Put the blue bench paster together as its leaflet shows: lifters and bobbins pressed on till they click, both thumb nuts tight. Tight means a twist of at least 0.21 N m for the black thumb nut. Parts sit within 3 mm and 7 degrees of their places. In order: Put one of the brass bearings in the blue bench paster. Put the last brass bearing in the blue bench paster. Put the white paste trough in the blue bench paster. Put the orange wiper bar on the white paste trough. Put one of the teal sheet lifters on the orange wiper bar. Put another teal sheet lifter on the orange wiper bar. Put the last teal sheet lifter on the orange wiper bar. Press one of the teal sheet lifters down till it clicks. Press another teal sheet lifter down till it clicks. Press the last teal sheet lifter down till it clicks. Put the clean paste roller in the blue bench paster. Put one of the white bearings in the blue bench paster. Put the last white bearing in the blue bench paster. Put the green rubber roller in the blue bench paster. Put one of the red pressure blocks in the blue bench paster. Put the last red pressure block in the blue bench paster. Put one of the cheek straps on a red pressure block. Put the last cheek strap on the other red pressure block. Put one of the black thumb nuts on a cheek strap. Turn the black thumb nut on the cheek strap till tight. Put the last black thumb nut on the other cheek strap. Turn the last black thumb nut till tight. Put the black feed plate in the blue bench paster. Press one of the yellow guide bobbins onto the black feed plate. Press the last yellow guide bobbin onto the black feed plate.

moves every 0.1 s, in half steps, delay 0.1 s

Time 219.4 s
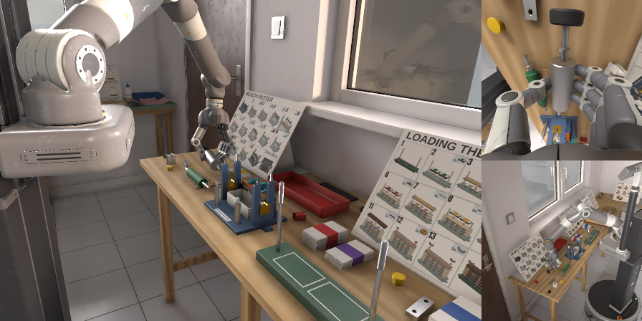C518 R473598552494598482594511532037t500469675i530530678m500530678r470529677e446464496

R500504582500534498500
R500506580500534498500
R499512567502528500500
R499518551502520500500
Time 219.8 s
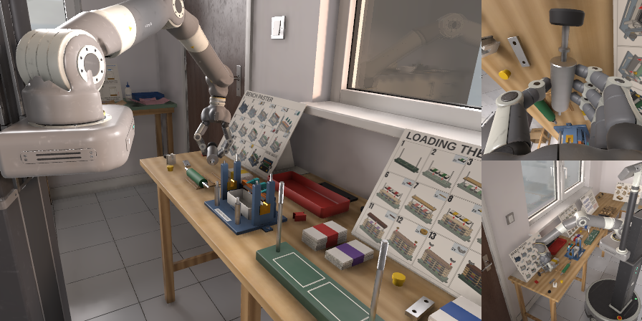C518 R473601572490598484599511505037t500469675i530530678m500530678r470529677e446483505

R500526527502512498500
R500530508
R502524500
R502514498
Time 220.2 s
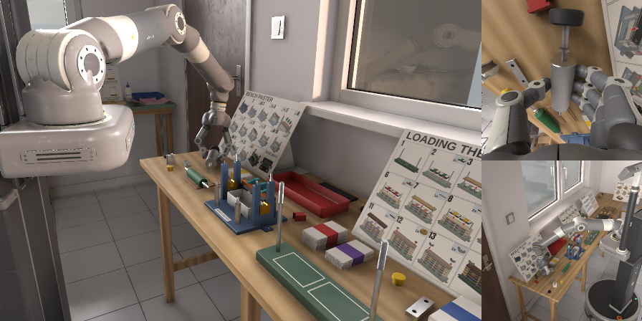C518 R473606576489598485599511499037t500469675i530530678m500530678r470529677e446490506

R500506498
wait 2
R500502500t500511497i500493499m500493499r500494499
Rt500500501i500499500m500499500r500499500
Rt500498500i500501500m500502500r500502500
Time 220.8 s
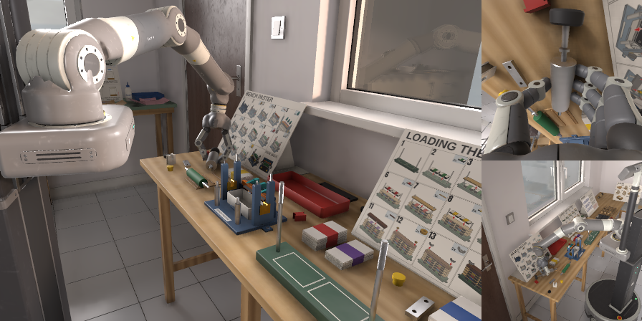C518 R473608576490598485599510500037t500469675i530530678m500530678r470529677e446491507

Rt500498500i500503500m500503500r500503500
Rt500497499i500504500m500504500r500504500
R500498498t500494500i500507500m500506500r500507500
R500486498t500493500i500505500
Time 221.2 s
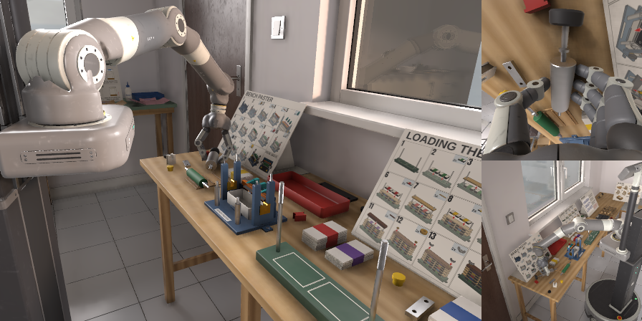C518 R473608576490598485599510500043t500466676i530533678m500533678r470532678e446491507

R500470500t500495500
R500452500m500502500
R500440498
R500440500
